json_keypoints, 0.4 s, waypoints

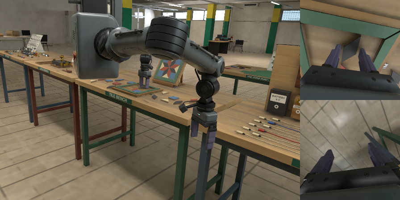R 332 -450 55, 0 0 -100, 0 100 0, 94. L 438 488 31, 0 1 -100, 41 -91 -1, 50. Base. Camera -165 -1126 460, 36 88 -30, 93 -36 5
{"right": {"points": [332.2, -450.2, 175.2, 332.2, -507.2, 55.2, 332.2, -393.2, 55.2]}, "left": {"points": [437.5, 487.6, 151.2, 452.1, 456.6, 31.0, 423.2, 520.4, 31.4]}, "base": [0.0, 0.0, 0.000]}

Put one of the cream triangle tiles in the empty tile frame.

{"right": {"points": [332.1, -450.1, 175.2, 332.2, -507.1, 55.2, 332.2, -393.1, 55.2]}, "left": {"points": [530.6, 376.8, 164.1, 546.4, 345.6, 44.1, 515.1, 408.2, 44.1]}, "base": [0.0, -0.1, 0.000]}
